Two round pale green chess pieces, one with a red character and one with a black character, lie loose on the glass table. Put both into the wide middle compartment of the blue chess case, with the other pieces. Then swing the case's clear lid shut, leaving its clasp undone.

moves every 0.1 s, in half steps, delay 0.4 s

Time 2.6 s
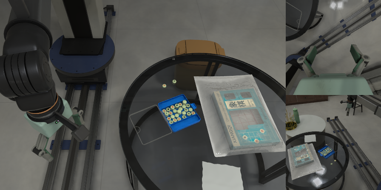C555 R454624303502600493449495414096e447569331

hold
R500504500
R500518500e500518500
R500536500e500536500
R500554500e499554498
R500564500e500562500
R500554500e499554498
R500550500e500550500
R500550500e500550500
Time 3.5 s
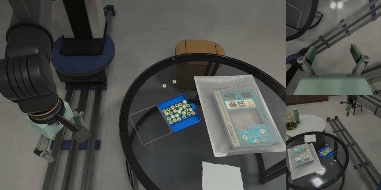C555 R454627303502600492449495414096e447572331

R500548500e500548500
R500538500e500540500
R500522500
R500508500
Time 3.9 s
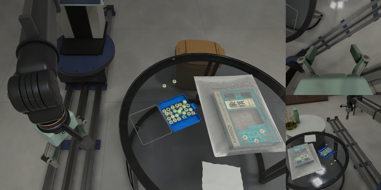C555 R454636303502600492449495414096e446581331

hold
hold
hold
hold
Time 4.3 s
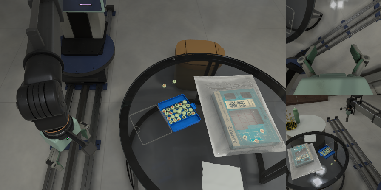C555 R454644303502600493449495414096e447589331

R527502505498494491500
R557502511495488481500
R592504519494480469500
R614506528490476462500
R633508536490474455500
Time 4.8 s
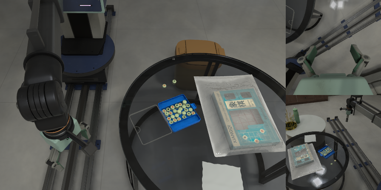C555 R454644303502600492449495414096e447589331

R644510544489472450500
R649512550488472449500
R650514557488472446500
R648514564487474444500
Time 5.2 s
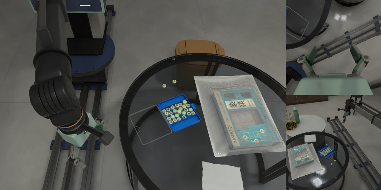C555 R470644306521597490459499409096e450590335

R643518568485476443500
R639520573483480440500
R635522577482486438500
R626524579482492438500
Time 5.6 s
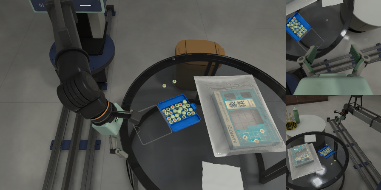C555 R493646314547587489473502404096e458597344

R614528580482498438500
R596532580480508439500
R579536578477518442492
R556538571478532449500
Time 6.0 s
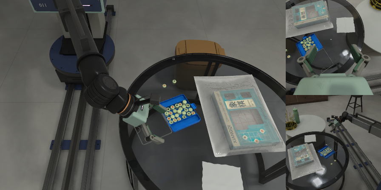C555 R521650328578561489487499401096e465611355

R534542562479542461481
R509544554485552474500
R491544550492556486483
R481548563504554502500
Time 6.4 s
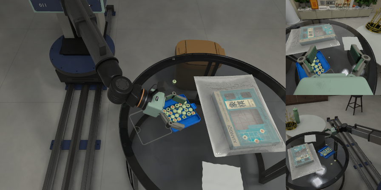C555 R538655341594528479480492402096e472632372

R478550581516550518484
R474552602531544526500
R468552617539542527486
R454550626542540528500
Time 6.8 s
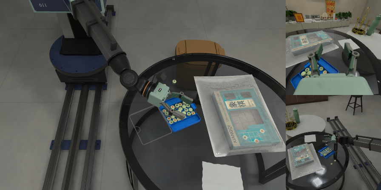C555 R540662350588511453454488412066e477648396

R445550630542538528500
R446548629539530527500
R456540622537522524500
R470530600533512520500
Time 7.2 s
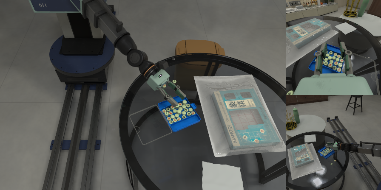C555 R535671368566532432430494429038e480646421

R482522580528504513500
R492514552519500508500
R498506527511498504500
hold
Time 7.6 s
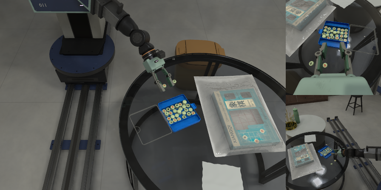C555 R526679390547557433419498441038e481639442

hold
hold
hold
hold
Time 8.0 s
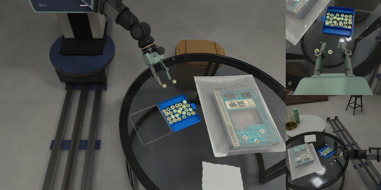C555 R524681399544566439419500442038e480636448

R505512506500500500494
R509526511
R512542516
R512548516
R508546514
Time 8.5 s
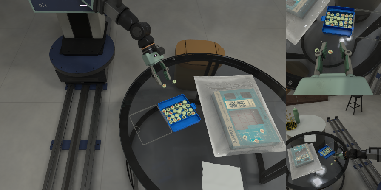C555 R524681399544566439419500441038e480636448

R503538508
R501524502
R500514500
hold
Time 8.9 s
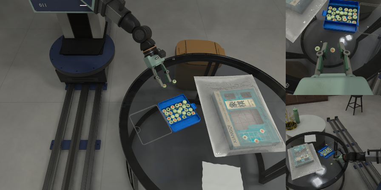C555 R526688402544566439419500441032e482641450

hold
R500500500500500500481
hold
hold
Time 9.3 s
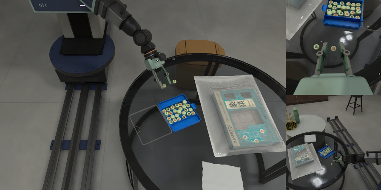C555 R526692402544566439419500441032e483645450

hold
hold
hold
R502484499
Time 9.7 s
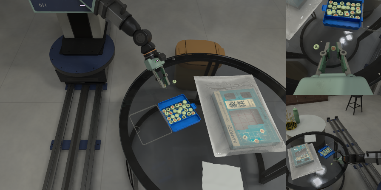C555 R526692402544566439419500441017e483645450

R502464496
R507438487500504500500
R516426475499510498500
R533432448497514500500
R549450423496516498500
R561478403496516498500
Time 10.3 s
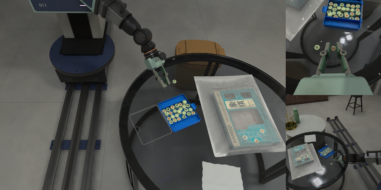C555 R527690402544566439419500441017e483643450

R563498396496516498500
R562508400496516498500
R558510409497514500500
R547510424499512498500
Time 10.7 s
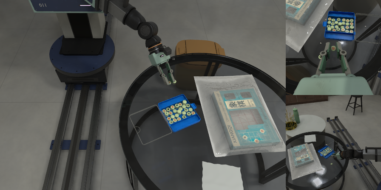C555 R531679395540566436415500447017e489634445

R535508442499510498500
R521506465
hold
R502500496
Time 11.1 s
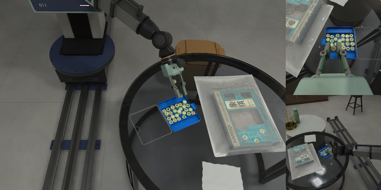C555 R542679377534564431411500455017e503636431

hold
hold
R505510491
R514520482
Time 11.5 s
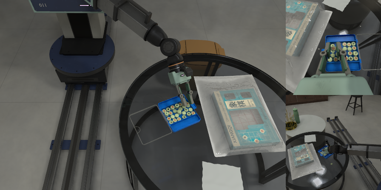C555 R547680369532563430409500459017e510638424

R516536475
R515544478
R509542485
R505534493
R502522499
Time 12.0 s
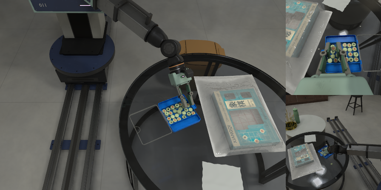C555 R548681368532563429409500459017e510639423

R500514500500500500510
R500506500500500500507
hold
hold
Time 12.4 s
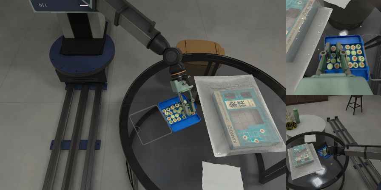C555 R550688365532563429409500459017e513645420

hold
hold
R500480500
R500460503
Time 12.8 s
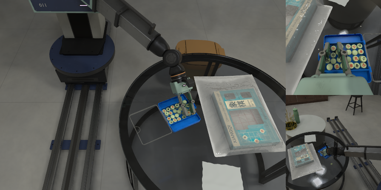C555 R550690365532563429409500459021e513647420

R497436515500496500503
R490430536501490502510
R482444570501484502500
R474472599501480502514
R469498619501478502500
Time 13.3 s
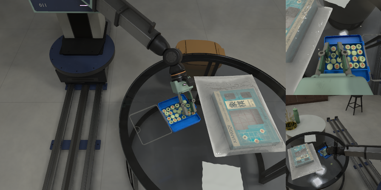C555 R550687365532563429409500459024e513644420

R467512623501476502500
R470518620503476500500
R471520612503478500500
R476516593503482500500
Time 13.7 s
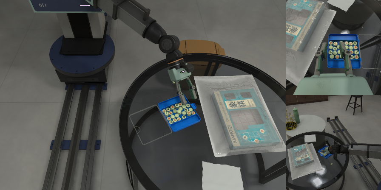C555 R547678375537564433412500452038e507635428

R482512570501486502500
R489508541
hold
hold
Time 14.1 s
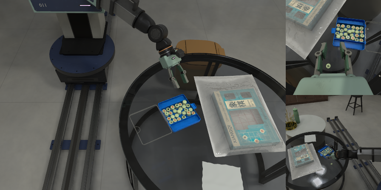C555 R542680396545565439420500440038e496636444

R500500500
hold
R500502500500500500494
R498512507
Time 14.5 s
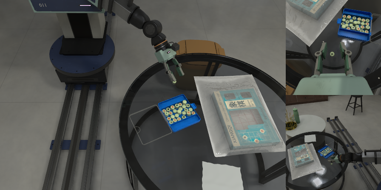C555 R539681405548565442423500436038e492637451

R497526512
R496538518
R495546517
R497544512
R498536507
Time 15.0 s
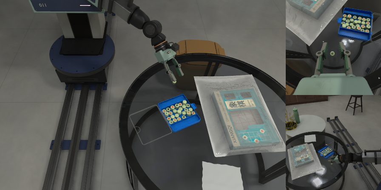C555 R539683406549565442424500436032e492637451

R500522503
R500512500
R500506500
hold
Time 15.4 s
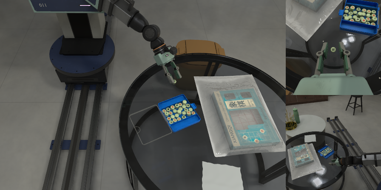C555 R539690409549565442423500436032e491643454

R500500500503500500481
hold
hold
hold
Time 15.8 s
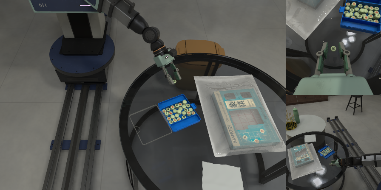C555 R539692409549565442423500436032e491646454

hold
hold
hold
hold
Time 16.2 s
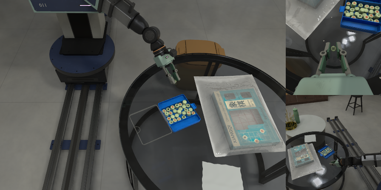C555 R539692409549566443424500436017e491645453

R500484500
R500466497
R499444488497502500500
R499430476497506500500
R496432447499510498500
R495444420499512498500
R494470395499514498500
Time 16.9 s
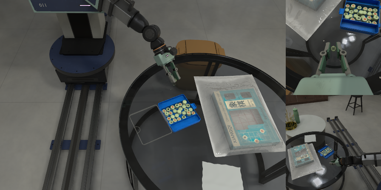C555 R539689409548566443423500436017e491643453

R494490385497516500500
R493504381497516500500
R491510382497516500500
R492510389497514500500
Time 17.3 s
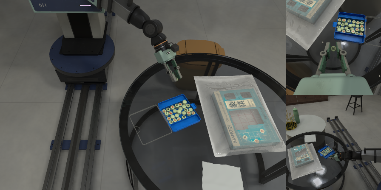C555 R538678399546566440420500440017e492634448

R492510399497512500500
R494508418499510498500
R495506435499508498500
R499504463
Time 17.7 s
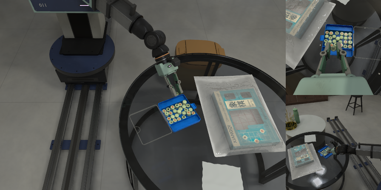C555 R537678378540565435415500448017e495635432

hold
R499500496
hold
hold
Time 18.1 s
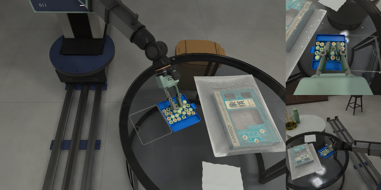C555 R536680364537564432412500453017e497637420

R500510490
R500520477
R499534470
R499542470
R500542480
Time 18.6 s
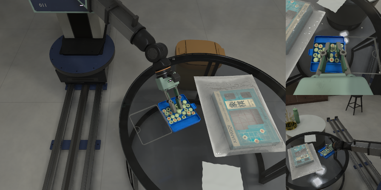C555 R535680363536564432412500453017e497637418

R499536488
R499524496
R500512500500502500510
R500504500500502500507
